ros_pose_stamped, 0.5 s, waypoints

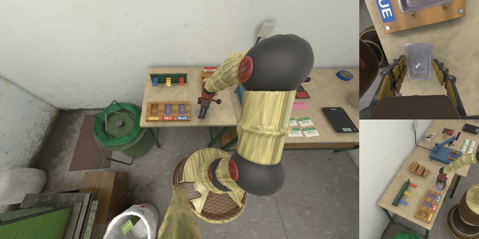R 454 -21 834, 0 0 -100, 97 -24 0, 65. Base. Camera 37 185 1608, 44 -5 -90, -10 -99 0
pose: {position: {x: 0.4537, y: -0.0210, z: 0.8341}, orientation: {x: 0.789, y: 0.615, z: 0.002, w: 0.001}}
gripper: {position: 0.0645}
base: {forward: 0.0000, left: 0.0000, turn_left: 0.000}

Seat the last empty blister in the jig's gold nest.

pose: {position: {x: 0.4557, y: -0.0011, z: 0.8691}, orientation: {x: 0.830, y: 0.557, z: 0.003, w: 0.003}}
gripper: {position: 0.0618}
base: {forward: 0.0003, left: 0.0001, turn_left: 0.000}
